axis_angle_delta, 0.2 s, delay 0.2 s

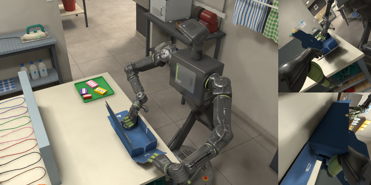R 476 -135 35, 82 -29 -50, 33 94 0, 0, tips 15 35 107, 20 49 105, 6 46 62, -10 43 56, -22 42 51. L 525 302 112, -5 -27 -96, 15 95 -28, 96, tips 15 12 123, 21 -106 124, 4 -107 125, -12 -107 122, -28 -104 102. Base. Camera 1084 892 1180, -47 -65 -60, -81 59 0

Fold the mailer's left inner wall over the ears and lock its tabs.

right position: -0.1 0.1 -0.6; rotation: -0.46 -0.75 -0.48 1.5; thumb: 0.1 1.7 -1.0; index: 0.2 -1.2 -0.7; middle: 0.0 -0.1 0.1; ring: 0.0 0.0 0.0; little: 0.1 0.0 0.0
left position: -1.4 -3.3 -6.3; rotation: -0.99 0.16 0.04 17.5; gripper: 7.8; thumb: -0.1 -1.4 0.2; index: 0.0 1.3 0.2; middle: 0.0 1.4 0.0; ring: 0.0 1.6 0.0; little: 0.1 1.2 0.6
base: 0.0 0.0 0.0
